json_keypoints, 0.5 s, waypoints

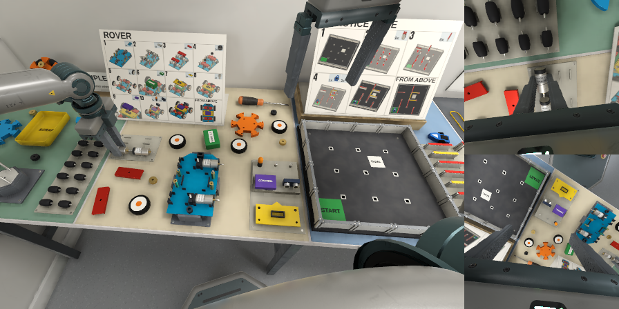R 433 -293 327, 0 0 -100, 0 100 0, 128. L 658 218 20, 0 0 -100, 94 -34 0, 24. Base. Camera 126 -21 587, 57 -16 -80, -27 -96 0
{"right": {"points": [432.9, -293.5, 446.7, 432.6, -367.4, 326.7, 432.6, -219.4, 326.8]}, "left": {"points": [658.1, 218.6, 140.1, 678.5, 211.0, 20.1, 637.5, 225.9, 20.1]}, "base": [0.0, 0.0, 0.000]}

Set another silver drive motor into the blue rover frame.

{"right": {"points": [433.1, -293.6, 446.6, 432.8, -367.5, 326.5, 432.8, -219.5, 326.7]}, "left": {"points": [658.6, 218.7, 153.6, 667.9, 215.1, 33.6, 649.1, 222.0, 33.6]}, "base": [0.0, -0.1, 0.000]}
